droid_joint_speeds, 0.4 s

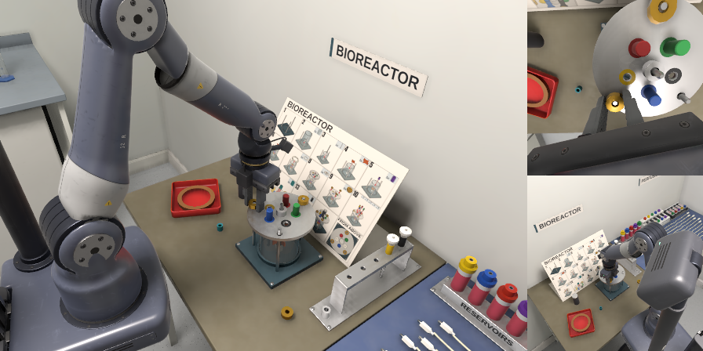R joints -13 27 105 0 48 -12, 420 84 156, 0 0 -100, 42 -91 0, 26. Torso joints 577. Base. Camera 132 -557 772, 35 72 -60, 91 -42 2

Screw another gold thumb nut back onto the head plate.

[0.00, 0.00, -0.01, -0.01, 0.01, 2.06, 1.00, 0.000, 0.000, 0.000, 0.000]
